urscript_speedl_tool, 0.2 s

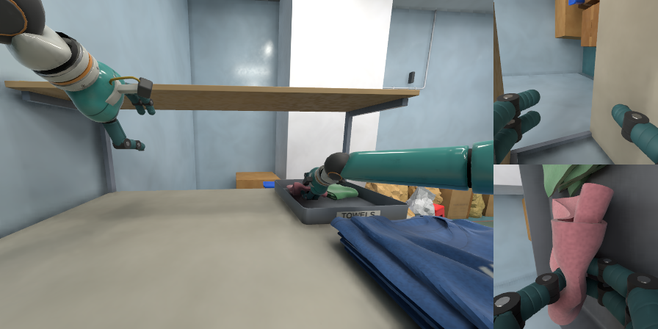R 230 191 619, -4 53 85, 2 85 -53, 5, tips 0 -13 145, 12 10 146, -12 10 146. L -231 -28 370, -3 40 91, 1 92 -40, 70, tips 0 44 145, 12 -43 147, -12 -43 146. Base. Head -6 9. Camera 235, 0 15 99, 100 0 0

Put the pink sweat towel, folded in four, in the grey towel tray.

speedl(in_tool([0.000, 0.000, 0.000, 0.00, 0.00, 0.00]), a=5) # right
rq_move(254) # right
set_thumb([0.000, -0.034, 0.011]) # right
set_index([0.000, 0.035, 0.007]) # right
set_middle([0.000, 0.035, 0.010]) # right
speedl(in_tool([0.000, 0.000, 0.000, 0.00, 0.00, 0.00]), a=5) # left
rq_move(114) # left
set_thumb([0.000, 0.000, 0.000]) # left
set_index([0.000, 0.000, 0.000]) # left
set_middle([0.000, 0.000, 0.000]) # left
set_base([0.000, 0.000, 0.00])
set_head([0.00, 0.00])
